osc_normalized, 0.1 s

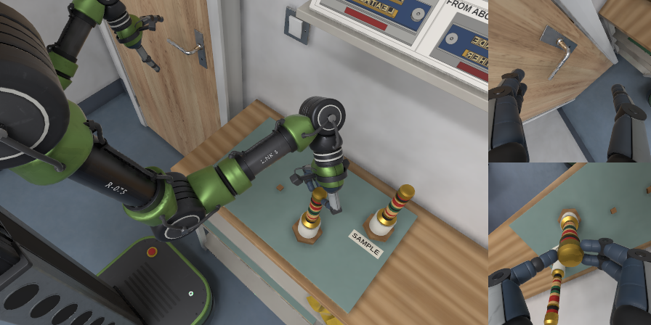R 483 -408 1035, 1 0 -100, 45 89 1, 28, tips 0 -23 128, 12 22 130, -12 22 130. L 530 258 1117, 64 10 -76, -61 -53 -59, 126, tips 0 75 145, 12 -74 147, -12 -74 147. Base. Camera 80 -552 1775, 39 39 -83, 68 -73 -2

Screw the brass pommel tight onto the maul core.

[0.000, 0.000, 0.000, -0.002, 0.002, 0.318, 0.51, 0.000, 0.000, 0.000, 0.000, 0.000, 0.000, 0.000, 0.000, 0.000, 0.000, 0.000, 0.000, 0.000, 0.000, 0.000, -1.00, 0.000, 0.000, 0.000, 0.000, 0.000, 0.000, 0.000, 0.000, 0.000, 0.000, 0.000, 0.000]
